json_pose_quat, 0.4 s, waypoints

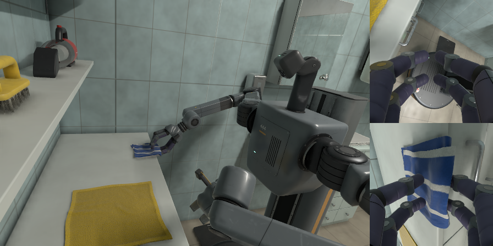R 463 -471 879, 77 -1 -64, -64 0 -77, 21, tips 22 -20 175, 22 21 175, -22 21 174, -22 -19 175. L 396 91 958, -14 -63 -77, -87 -30 40, 8, tips 22 14 176, 22 -14 176, -22 -13 176, -22 13 176. Camera 690 588 1445, -32 -88 -35, -95 30 11
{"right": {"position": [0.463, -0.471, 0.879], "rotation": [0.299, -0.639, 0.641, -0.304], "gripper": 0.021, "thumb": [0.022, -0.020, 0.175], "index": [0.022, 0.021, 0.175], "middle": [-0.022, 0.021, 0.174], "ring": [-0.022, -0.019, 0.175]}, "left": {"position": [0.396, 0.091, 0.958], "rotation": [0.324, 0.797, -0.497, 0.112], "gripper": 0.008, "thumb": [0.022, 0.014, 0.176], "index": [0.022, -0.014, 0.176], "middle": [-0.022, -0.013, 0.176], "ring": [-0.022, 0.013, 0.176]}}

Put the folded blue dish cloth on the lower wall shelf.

{"right": {"position": [0.456, -0.471, 0.889], "rotation": [0.300, -0.638, 0.640, -0.305], "gripper": 0.000, "thumb": [0.022, -0.008, 0.171], "index": [0.022, 0.003, 0.169], "middle": [-0.022, 0.003, 0.169], "ring": [-0.022, -0.003, 0.169]}, "left": {"gripper": 0.009, "middle": [-0.022, -0.014, 0.176], "ring": [-0.022, 0.014, 0.176]}}
